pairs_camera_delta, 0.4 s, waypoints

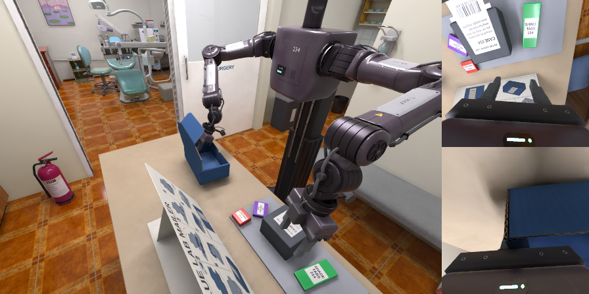R -129 22 1018, -49 82 30, 43 52 -74, 9. L 176 227 493, -23 82 52, 21 56 -80, 63. Base. Camera 635, 2 -82 -57

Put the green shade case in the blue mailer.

R: position x=-1 y=-1 z=+1 rotation rx=-0.3 ry=+0.1 rz=-0.1 grip=-8 | L: position x=-1 y=-1 z=+1 rotation rx=-0.2 ry=+0.0 rz=+0.0 | base forward=-19 left=+10 turn_left=+6.9
